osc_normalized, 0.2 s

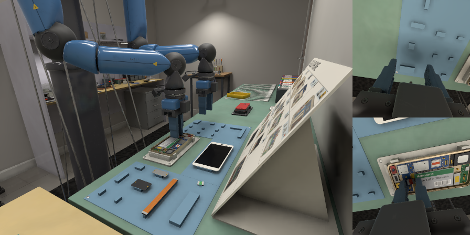R 356 27 36, 0 0 -100, 0 -100 0, 19. L 380 236 67, 0 0 -100, 0 -100 0, 59. Base. Camera 666 -489 282, -49 82 -30, 86 50 -4

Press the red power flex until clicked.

[0.029, -0.002, 0.033, 0.002, -0.078, 0.000, 0.99, 0.000, 0.000, 0.000, 0.000, 0.000, 0.000, -0.26, 0.000, 0.000, 0.000]
